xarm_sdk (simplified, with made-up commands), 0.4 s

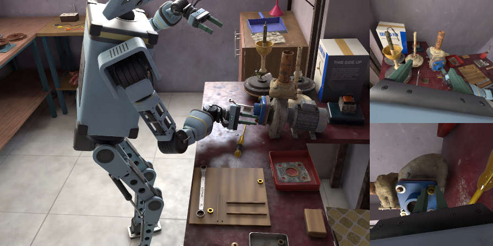R 569 -148 834, 91 -38 -15, -26 -26 -93, 20. L 491 167 1180, 64 -67 -39, -72 -69 0, 90. Base. Camera -49 -1456 1773, 18 82 -55, 97 -25 -6
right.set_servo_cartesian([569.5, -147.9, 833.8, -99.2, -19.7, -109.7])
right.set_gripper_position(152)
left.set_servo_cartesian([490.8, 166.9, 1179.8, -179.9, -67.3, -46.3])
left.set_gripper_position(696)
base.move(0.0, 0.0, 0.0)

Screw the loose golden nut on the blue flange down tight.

right.set_servo_cartesian([569.5, -147.9, 833.9, -99.2, -19.5, -109.7])
right.set_gripper_position(268)
left.set_servo_cartesian([490.9, 166.6, 1180.2, -180.2, -67.3, -46.1])
base.move(-0.1, 0.0, 0.0)
